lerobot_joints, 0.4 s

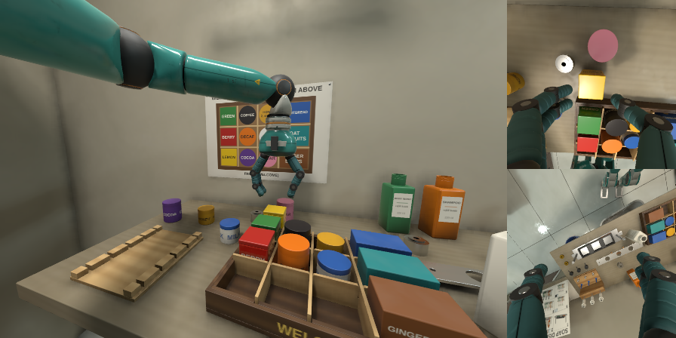R joints 137 70 -92 67 118 -115 -61, 476 -305 427, 0 1 -100, 0 100 1, 126, tips 0 -75 146, 12 74 147, -12 74 147. L joints 97 67 -82 87 -81 84 -29, 531 282 106, 0 1 -100, 37 -93 -1, 56, tips 0 37 145, 12 -35 147, -12 -36 146. Torso joints 469. Base. Head 40 8. Camera 178 60 219, 76 64 -14, 64 -77 0
{"right_j1.pos": 136.5, "right_j2.pos": 69.5, "right_j3.pos": -91.7, "right_j4.pos": 66.9, "right_j5.pos": 118.1, "right_j6.pos": -114.9, "right_j7.pos": -60.5, "right_grip.pos": 100, "right_thumb_x.pos": 0.0, "right_thumb_y.pos": -74.9, "right_thumb_z.pos": 145.6, "right_index_x.pos": 11.5, "right_index_y.pos": 73.6, "right_index_z.pos": 146.7, "right_middle_x.pos": -11.5, "right_middle_y.pos": 73.6, "right_middle_z.pos": 146.7, "left_j1.pos": 96.7, "left_j2.pos": 67.3, "left_j3.pos": -82.3, "left_j4.pos": 86.7, "left_j5.pos": -80.6, "left_j6.pos": 83.8, "left_j7.pos": -28.7, "left_grip.pos": 44, "left_thumb_x.pos": 0.0, "left_thumb_y.pos": 37.2, "left_thumb_z.pos": 145.1, "left_index_x.pos": 11.5, "left_index_y.pos": -35.4, "left_index_z.pos": 146.6, "left_middle_x.pos": -11.5, "left_middle_y.pos": -35.6, "left_middle_z.pos": 146.5, "t1.pos": 469.1, "forward.pos": 0.0, "left.pos": 0.0, "turn_left.pos": 0.0, "pan.pos": 40.1, "tilt.pos": 8.1}

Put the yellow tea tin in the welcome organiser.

{"right_j1.pos": 136.5, "right_j2.pos": 69.5, "right_j3.pos": -91.7, "right_j4.pos": 66.9, "right_j5.pos": 118.1, "right_j6.pos": -114.9, "right_j7.pos": -60.5, "right_grip.pos": 100, "right_thumb_x.pos": 0.0, "right_thumb_y.pos": -74.9, "right_thumb_z.pos": 145.6, "right_index_x.pos": 11.5, "right_index_y.pos": 73.6, "right_index_z.pos": 146.8, "right_middle_x.pos": -11.5, "right_middle_y.pos": 73.6, "right_middle_z.pos": 146.8, "left_j1.pos": 93.1, "left_j2.pos": 66.6, "left_j3.pos": -82.8, "left_j4.pos": 87.0, "left_j5.pos": -82.3, "left_j6.pos": 80.0, "left_j7.pos": -29.4, "left_grip.pos": 51, "left_thumb_x.pos": 0.0, "left_thumb_y.pos": 41.2, "left_thumb_z.pos": 145.1, "left_index_x.pos": 11.5, "left_index_y.pos": -40.4, "left_index_z.pos": 146.6, "left_middle_x.pos": -11.5, "left_middle_y.pos": -40.6, "left_middle_z.pos": 146.4, "t1.pos": 469.0, "forward.pos": -0.2, "left.pos": -0.1, "turn_left.pos": 0.0, "pan.pos": 40.1, "tilt.pos": 8.1}
